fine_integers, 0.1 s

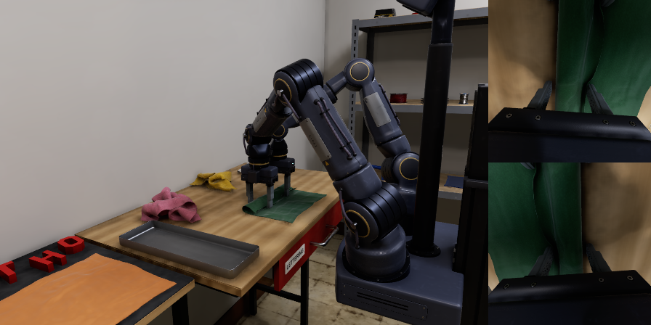R 447 -80 815, 0 0 -100, 100 0 0, 58. L 446 49 815, -1 0 -100, -100 1 1, 61. Base. Camera -106 1013 1219, 52 -82 -24, -85 -53 -3
44658,-8047,81460,22243,22159,-28,5784,44596,4854,81483,22120,-22244,-66,6108,0,0,0

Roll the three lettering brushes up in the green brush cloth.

44665,-8045,81492,22248,22164,-38,5484,44570,4858,81419,22156,-22280,26,5808,-7,19,2
